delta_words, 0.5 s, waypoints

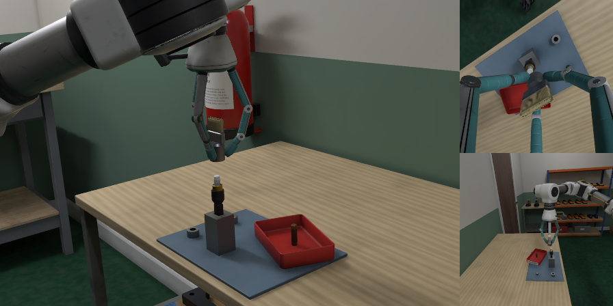R -38 287 988, 0 100 1, 43 -1 91, 22, tips 0 -18 199, 15 9 199, -15 9 199. Base. Camera 476, -2 28 96, 100 5 0

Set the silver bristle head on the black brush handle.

R left 3 down 5 near 14 tipnear 1 close 15t500509498i489494497m512492496 B500500500
